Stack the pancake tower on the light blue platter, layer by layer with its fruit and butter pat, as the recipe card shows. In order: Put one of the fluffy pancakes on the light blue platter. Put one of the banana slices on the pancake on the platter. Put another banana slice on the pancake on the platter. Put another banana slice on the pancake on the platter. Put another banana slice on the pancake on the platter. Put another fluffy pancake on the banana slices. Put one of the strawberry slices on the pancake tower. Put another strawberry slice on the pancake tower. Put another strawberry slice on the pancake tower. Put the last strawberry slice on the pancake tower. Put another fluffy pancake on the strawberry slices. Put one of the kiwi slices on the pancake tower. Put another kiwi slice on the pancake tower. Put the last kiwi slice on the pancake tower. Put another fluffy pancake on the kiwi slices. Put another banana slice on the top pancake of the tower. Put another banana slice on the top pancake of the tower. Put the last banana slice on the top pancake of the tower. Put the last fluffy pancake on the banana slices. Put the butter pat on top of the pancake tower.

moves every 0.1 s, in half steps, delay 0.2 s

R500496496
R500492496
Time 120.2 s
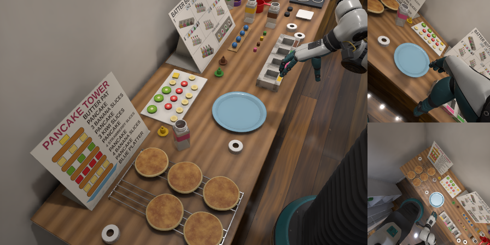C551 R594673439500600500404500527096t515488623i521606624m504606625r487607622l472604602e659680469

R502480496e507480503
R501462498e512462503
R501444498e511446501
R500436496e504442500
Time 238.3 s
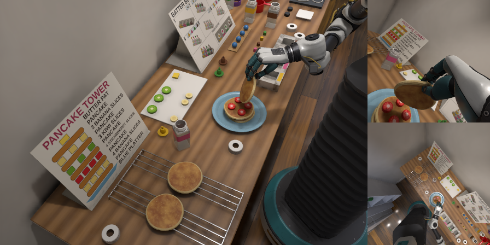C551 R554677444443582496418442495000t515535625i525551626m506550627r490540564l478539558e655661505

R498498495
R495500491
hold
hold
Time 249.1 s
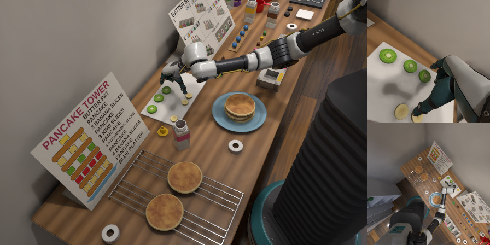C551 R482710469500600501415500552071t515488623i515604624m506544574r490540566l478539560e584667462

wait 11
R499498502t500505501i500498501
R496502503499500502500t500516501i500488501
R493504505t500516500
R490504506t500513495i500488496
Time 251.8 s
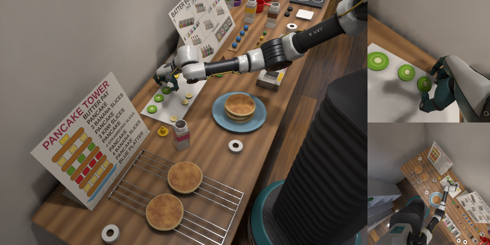C551 R474718474500600500415500553029t516516610i516577610m506544574r490540565l478539559e576664456

hold
R503498499
hold
hold
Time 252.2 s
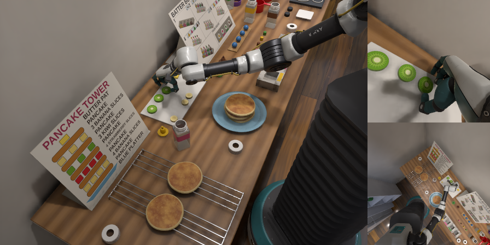C551 R474719474500600500415500553032t516515609i515579609m506544574r490540566l478539559e576664455

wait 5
R504512497t501504498i501495498
R505528498
R505526498
R503510499500500500500t500505499i501495500
hold
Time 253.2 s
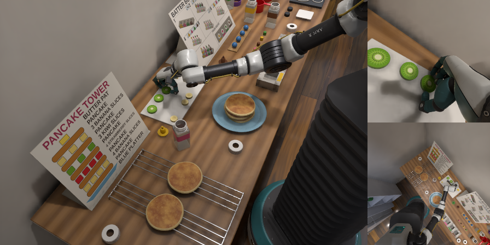C551 R474723474500600500415500553026t517518607i516575607m506544574r490540566l478539559e576665454

Ri500495500
Rt500503500i500495500
Ri500495500
Rt500501500i500499500
R505494498i500498499r500500499
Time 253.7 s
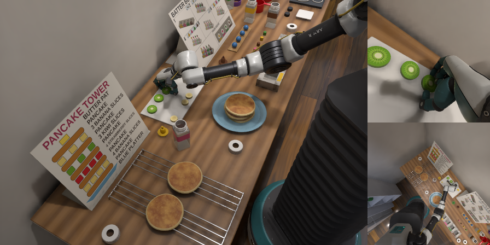C551 R474723474500600500415500553022t516520607i517571608m506544574r490540566l478539559e575665454

R513470495m500500499l501500499
R525444490t500501499
R552432479r500500499
R579440465m500500499
R601450455
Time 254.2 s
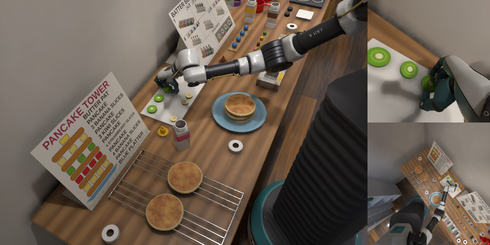C551 R477717473500600500415500553022t516521607i517571608m506544573r490540565l479539559e581666459

R610456451
R614462448
R614464448
R614468446
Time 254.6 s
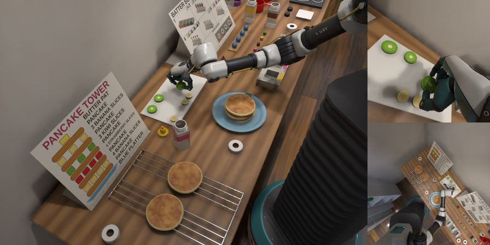C551 R495709466499600501415499553022t516521606i517571608m506544572r490540565l479539558e597668472

R614472448
R616480447
R617486445
R612502447499500497500
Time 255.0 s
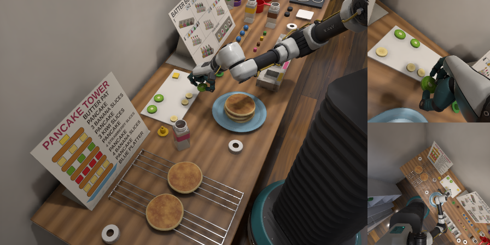C551 R514704457499600501415499553022t516521606i517571608m506544572r490540565l479539558e608667478

R605516448
R575534463
R542544478
R512536493
